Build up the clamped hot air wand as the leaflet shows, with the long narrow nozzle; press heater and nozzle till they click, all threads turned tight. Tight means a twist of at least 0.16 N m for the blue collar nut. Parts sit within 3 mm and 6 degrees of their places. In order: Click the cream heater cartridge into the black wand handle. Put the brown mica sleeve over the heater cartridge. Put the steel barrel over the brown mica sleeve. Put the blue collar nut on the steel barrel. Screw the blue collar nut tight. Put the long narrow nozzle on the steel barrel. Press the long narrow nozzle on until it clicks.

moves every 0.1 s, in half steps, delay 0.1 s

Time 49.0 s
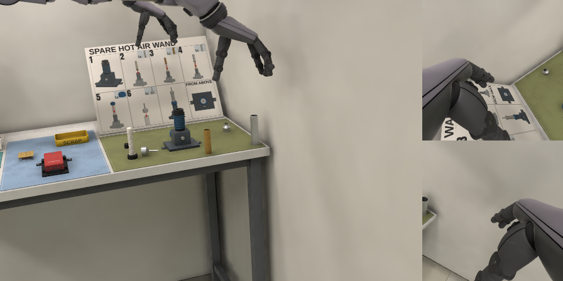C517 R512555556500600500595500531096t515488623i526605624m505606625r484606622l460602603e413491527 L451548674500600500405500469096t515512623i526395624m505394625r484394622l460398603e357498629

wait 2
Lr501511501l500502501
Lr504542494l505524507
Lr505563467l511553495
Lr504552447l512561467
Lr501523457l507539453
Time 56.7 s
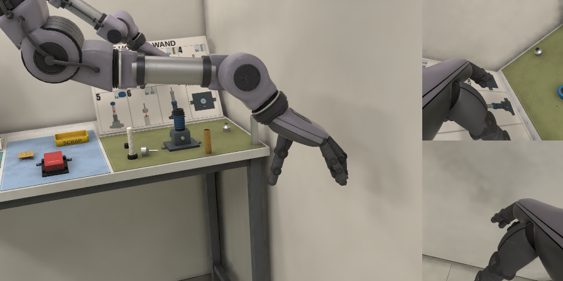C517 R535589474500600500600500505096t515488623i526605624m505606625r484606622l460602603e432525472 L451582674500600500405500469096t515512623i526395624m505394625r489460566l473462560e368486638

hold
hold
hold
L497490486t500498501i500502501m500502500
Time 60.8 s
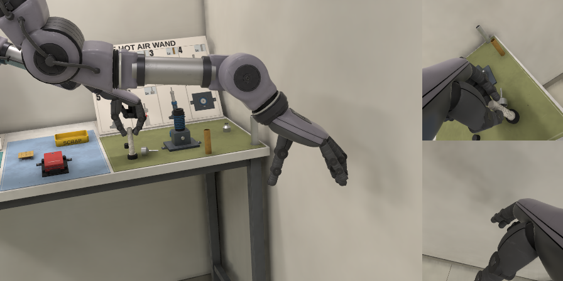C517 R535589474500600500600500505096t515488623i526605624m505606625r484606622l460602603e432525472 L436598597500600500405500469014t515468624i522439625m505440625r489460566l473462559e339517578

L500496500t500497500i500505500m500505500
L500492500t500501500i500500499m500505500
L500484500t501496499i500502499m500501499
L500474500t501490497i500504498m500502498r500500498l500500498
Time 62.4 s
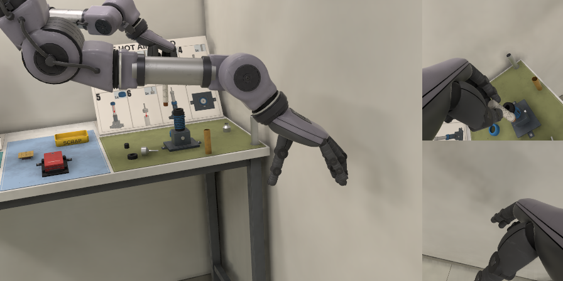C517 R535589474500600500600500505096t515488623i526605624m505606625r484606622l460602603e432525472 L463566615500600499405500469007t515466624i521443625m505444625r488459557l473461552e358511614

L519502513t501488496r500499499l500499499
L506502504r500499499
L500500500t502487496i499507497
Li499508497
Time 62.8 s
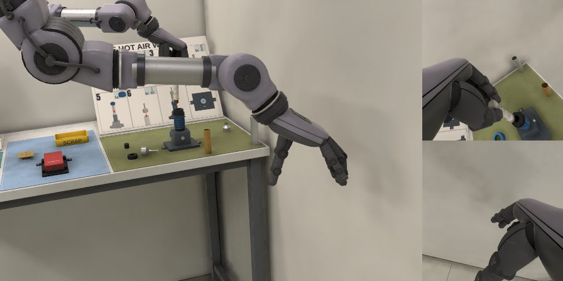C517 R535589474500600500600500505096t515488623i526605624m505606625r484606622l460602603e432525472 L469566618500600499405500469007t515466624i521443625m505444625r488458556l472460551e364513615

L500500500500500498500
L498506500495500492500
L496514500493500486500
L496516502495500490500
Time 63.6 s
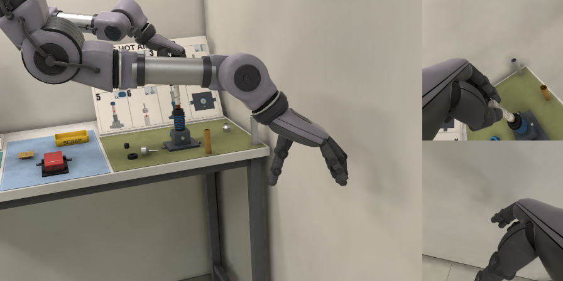C517 R535589474500600500600500505096t515488623i526605624m505606625r484606622l460602603e432525472 L469570618507600496405505469007t515466624i521443625m505444625r488457556l472460551e361512615

hold
hold
hold
L500504502t502479492i499512495m500509496r500500501
L498508502t504469485i499518492m500514492
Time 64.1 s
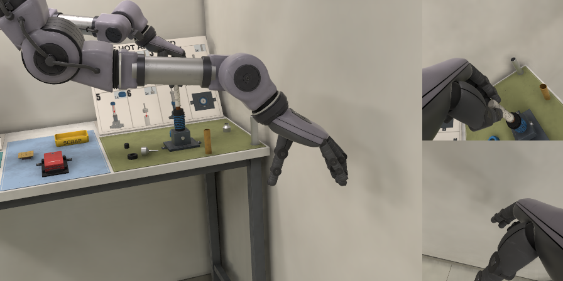C517 R535589474500600500600500505096t515488623i526605624m505606625r484606622l460602603e432525472 L468571618507600496405505469007t515466624i521443625m505444625r488457556l472460551e361513614

L496510500t504468485
L494514500i498519492m500515492
L494516500r500500499
L492518501
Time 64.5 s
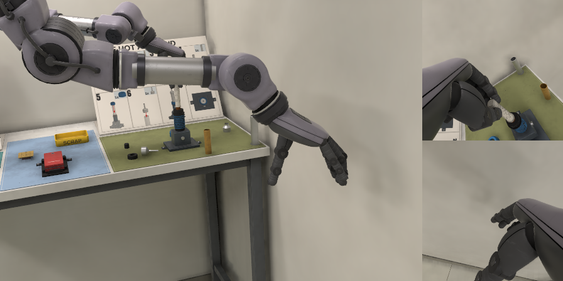C517 R535589474500600500600500505096t515488623i526605624m505606625r484606622l460602603e432525472 L469572618508600496405506470005t514464623i521443625m505444625r488457556l472460551e360513613

L492520501
L490522501
L490522499
Lt505469485i499517492
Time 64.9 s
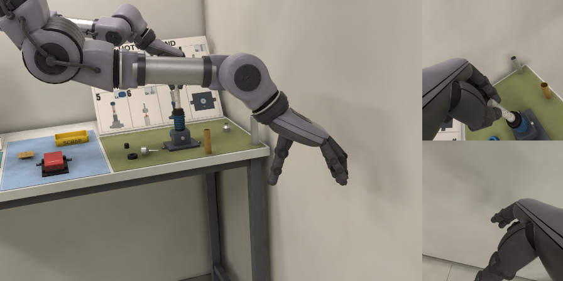C517 R535589475500600500600500505096t515488623i526605624m505606625r484606622l460602603e432525472 L468573619508600496405507470005t514464623i521444625m505444625r488457556l472460551e360513612

hold
L494514498
L498508498
L502502498
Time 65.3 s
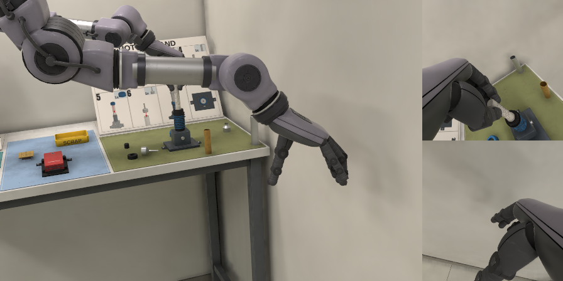C517 R535589475500600500600500505096t515488623i526605624m505606625r484606622l460602603e432525472 L468573619508600496405506470005t514464623i521443625m505444625r488457555l472460551e360514612

L502498498
L502496498
L502496498
Lm500517491
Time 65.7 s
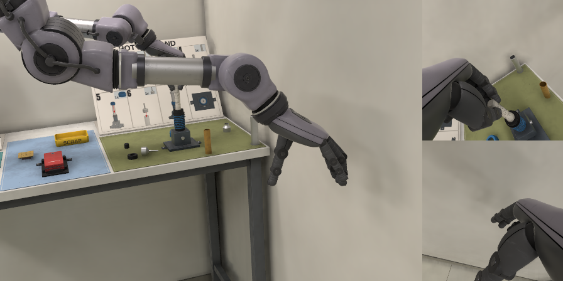C517 R535589474500600500600500505096t515488623i526605624m505606625r484606622l460602603e432525472 L468573618507600496405505469005t514464623i521443625m505444625r488457555l472460551e361514612

L502496500
hold
Lt504476490i499513495m500513493
L500498500t501491498i500504499m500504498
L500500500t500501500i500499500m500499500
hold
Li500499500m500499500
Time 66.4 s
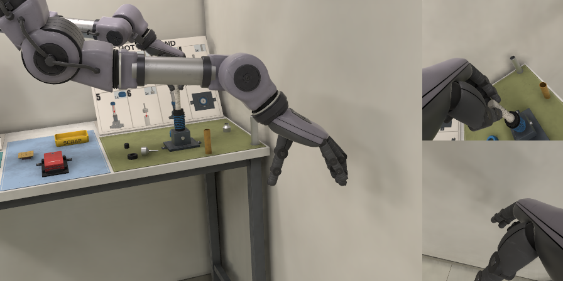C517 R535589474500600500600500505096t515488623i526605624m505606625r484606622l460602603e432525472 L469573618507600496405506469008t514466624i521442625m505443626r488457555l472460551e361514612

Lt500500499m500499500
Lt500502500i500497500m500497500
Lt500506500i501493499m500491499r500501503l500501502
Lt501509500i501490499m500487499r500501505l500501504
Lt501506501i501493500m500492500r500501506l500501505
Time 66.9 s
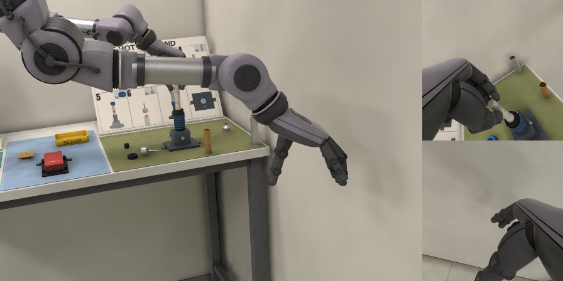C517 R535589474500600500600500505096t515488623i526605624m505606625r484606622l460602603e432525472 L469573618507600496405505469018t514470624i522437625m505437625r488458557l472461552e361514612

Lr500501506l500501505
L500490500t500501501i500499501r500501505l500501504
L500466500r500501504l500501503
L504452496
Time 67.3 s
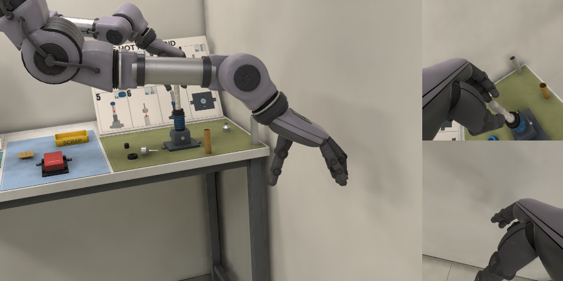C517 R535589474500600500600500505096t515488623i526605624m505606625r484606622l460602603e432525472 L469571618507600496405505469029t515475625i522431625m505431625r489459564l473462558e361514612

L513450487500498502500l500500501
L526478474502494502500
L540530463502490504500
L547574451502488506500
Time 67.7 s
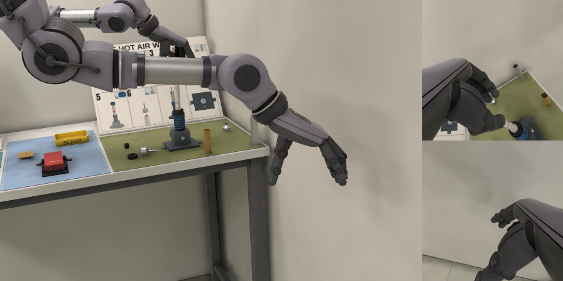C517 R535589475500600500600500505096t515488623i526605624m505606625r484606622l460602603e432525472 L472565615506600497406505466029t515475625i522431626m505431625r489460566l473462559e363514613

L552590444502486506500
L552594444502486506500
L549588449504488504500
L541578455504490504500
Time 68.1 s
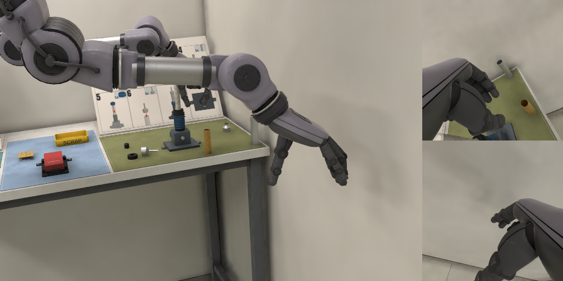C517 R535589474500600500600500505096t515488623i526605624m505606625r484606622l460602603e432525472 L483584603502600498410501457029t515475625i522431626m505431625r489460566l473462559e378533582

L528560468502494502500
L519542481502496500500
L508520493
L502504498500500500500
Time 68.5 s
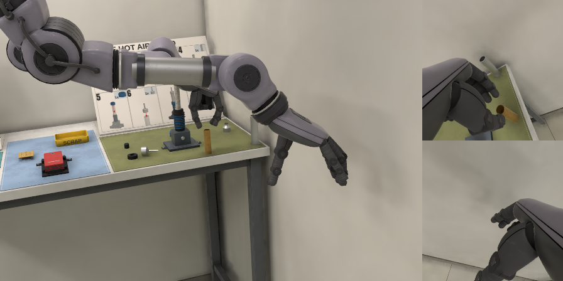C517 R535589474500600500600500505096t515488623i526605624m505606625r484606622l460602603e432525472 L489596597500600500412500453029t515475625i522431626m505431625r489460566l473462559e388535569

hold
hold
hold
L498512502
L498524502500498500500
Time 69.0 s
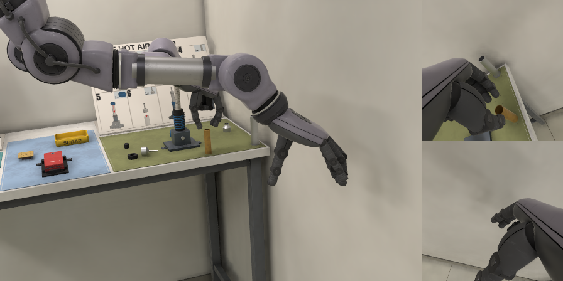C517 R535589474500600500600500505096t515488623i526605624m505606625r484606622l460602603e432525472 L489596597500600500412500453029t515475625i522431626m505431625r489460566l473462559e389535569

L500526500
L500520498
L500512500
hold
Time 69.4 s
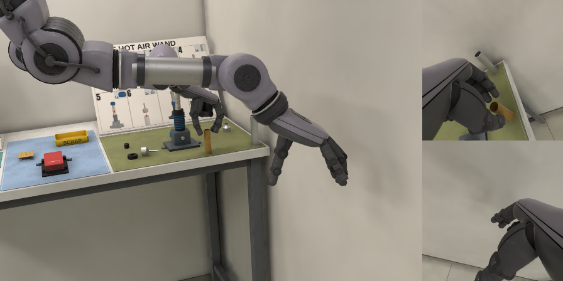C517 R535589474500600500600500505096t515488623i526605624m505606625r484606622l460602603e432525472 L489600597500600500412500453029t515475625i522431626m505431625r489460566l473462559e390535568

hold
hold
L498502500t500497500i500503500m500502500
L498504500500502500500t500493500i499506500m500505500
Li499506500m500505500
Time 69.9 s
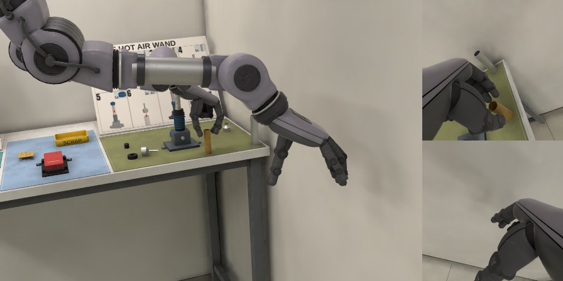C517 R535589474500600500600500505096t515488623i526605624m505606625r484606622l460602603e432525472 L489601597500600500412500453028t515475625i522432626m505432625r489460566l473462559e390535568

L500502500t500494500i499506500m500505500
Lt500494500i499506500m500505500
Lt500494500i499506500m500505500
Lt500499500i500502500m500505500
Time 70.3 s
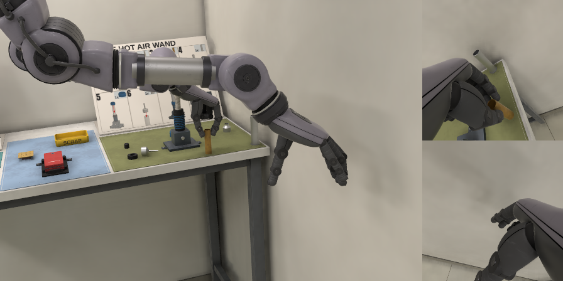C517 R535589474500600500600500505096t515488623i526605624m505606625r484606622l460602603e432525472 L489602597500600500412500453014t515467625i522439626m505438625r489460566l473462559e390535569

Lt501496498i500504498m500501499
L500496500t501491497i500505498m500502498r500500499l500500499
L500490500t502485496i499507498m500503498r500500497l500500497
L500470500t502486496m500505498
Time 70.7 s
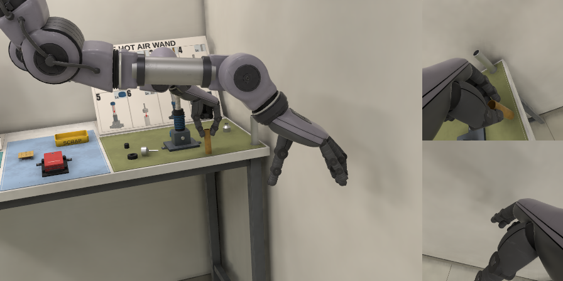C517 R535589474500600500600500505096t515488623i526605624m505606625r484606622l460602603e432525472 L489601597500600500412500453012t515467625i521441626m505440625r489460566l473462559e390535569

L500450500r500500497
L500436500t501488496i499508497r500500497l500500498
L498426502l500500498
L494422506500498500500r500500497l500500498
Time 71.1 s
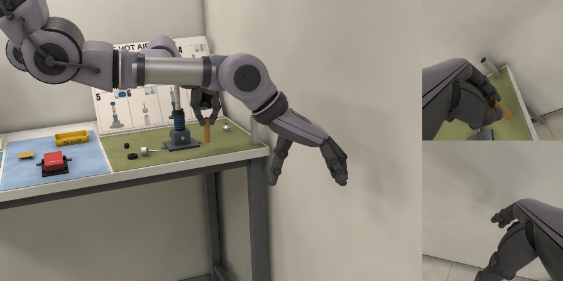C517 R535589474500600500600500505096t515488623i526605624m505606625r484606622l460602603e432525472 L489592597500600500412500453010t515465625i522441626m505439625r489460562l473462556e388535569

L489422513500496502500r500499497l500499498
L480412523500488502500
L468404534500482500500r500499498l500499498
L457400545500478500500
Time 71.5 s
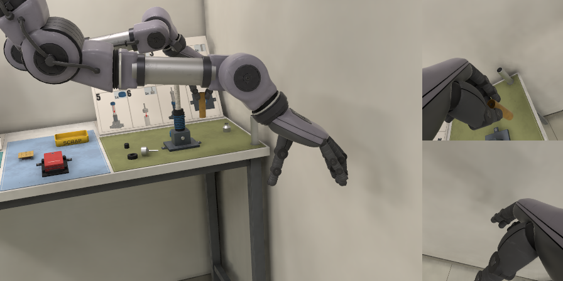C517 R535589474500600500600500505096t515488623i526605624m505606625r484606622l460602603e432525472 L486574600500600500414500449010t514465624i521441626m505440625r488459558l473462553e385535573

L450402554500474502500r500499498l500499498
L446414560500472502500
L446436560500472502500
L457474547500478500500
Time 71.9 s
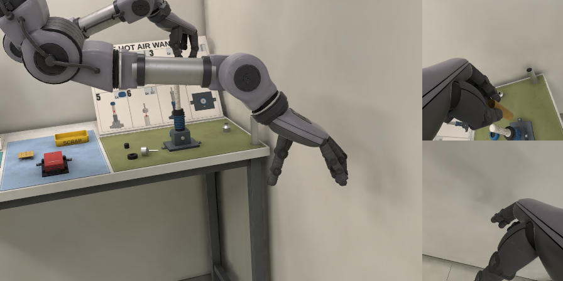C517 R535589474500600500600500505096t515488623i526605624m505606625r484606622l460602603e432525472 L476553611500600500425501434010t514465624i521441626m505440625r488458556l472461551e379531590

L472504532500484500500
L487512513
hold
hold
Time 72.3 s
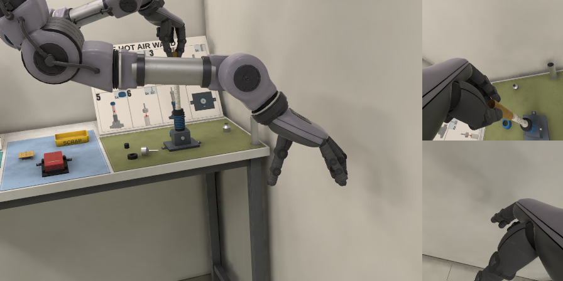C517 R535589474500600500600500505096t515488623i526605624m505606625r484606622l460602603e432525472 L469551618500600500433500426010t514465624i521441626m505440625r488458556l472460551e373524602

hold
L500508500502500498500
L500514500504500496500
L498518498502500496500
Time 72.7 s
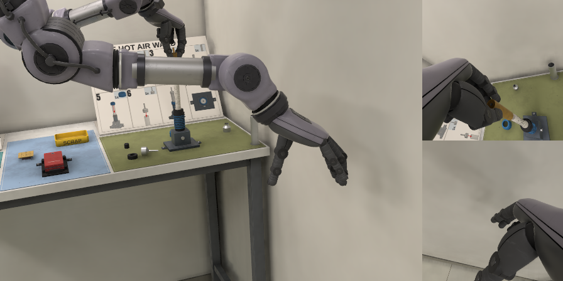C517 R535589474500600500600500505096t515488623i526605624m505606625r484606622l460602603e432525472 L469552618501600501433502426010t514465624i521441626m505440625r488458556l472460551e372525601

L500520500
L500520500
L500518500
L500512500
